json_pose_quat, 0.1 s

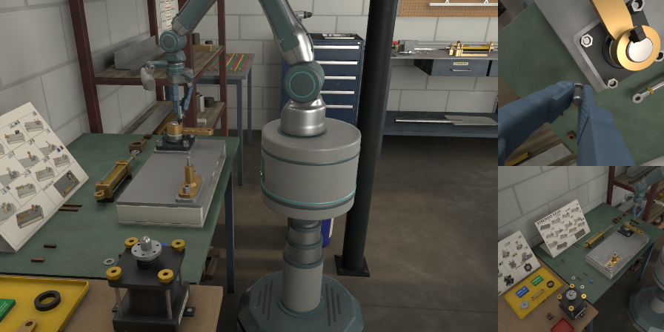R 486 -60 998, 0 0 -100, 75 66 0, 10. Base. Camera 56 1380 1441, 11 -91 -41, -99 -12 0
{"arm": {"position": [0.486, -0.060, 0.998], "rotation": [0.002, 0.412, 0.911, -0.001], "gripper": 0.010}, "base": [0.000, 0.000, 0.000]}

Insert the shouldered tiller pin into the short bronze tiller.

{"arm": {"position": [0.440, -0.024, 0.998], "rotation": [-0.002, 0.392, 0.920, -0.003], "gripper": 0.000}}
